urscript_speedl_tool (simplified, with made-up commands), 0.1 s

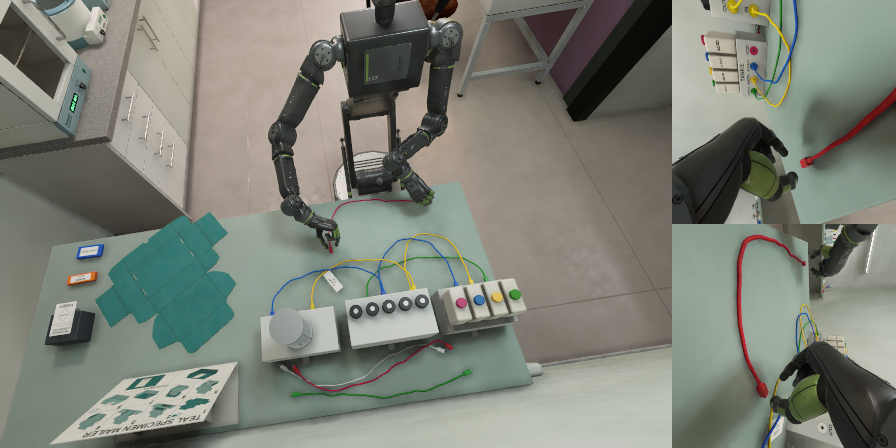R -101 1135 438, 16 72 -67, 97 0 23, 13, tips 15 27 125, 15 67 126, 6 43 74, -10 41 66, -21 39 59. L 289 1132 629, 70 70 14, -19 -1 98, 13, tips 15 -27 124, 15 -67 125, 6 -43 74, -10 -40 66, -21 -39 59. Base. Camera 1175, -7 91 42, 100 7 0

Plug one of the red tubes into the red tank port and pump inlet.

right: speedl(in_tool([0.000, 0.000, 0.000, 0.00, 0.00, 0.00]), a=5)
right: rq_move(220)
right: set_thumb([0.000, 0.000, 0.000])
right: set_index([0.000, 0.000, 0.000])
right: set_middle([0.000, 0.000, 0.000])
right: set_ring([0.000, 0.000, 0.000])
right: set_little([0.000, 0.000, 0.000])
left: speedl(in_tool([0.005, 0.008, -0.001, 0.35, 0.00, 0.37]), a=5)
left: rq_move(220)
left: set_thumb([0.000, 0.000, 0.000])
left: set_index([0.000, 0.000, 0.000])
left: set_middle([0.000, 0.000, 0.000])
left: set_ring([0.000, 0.000, 0.000])
left: set_little([0.000, 0.000, 0.000])
set_base([0.000, 0.000, 0.00])
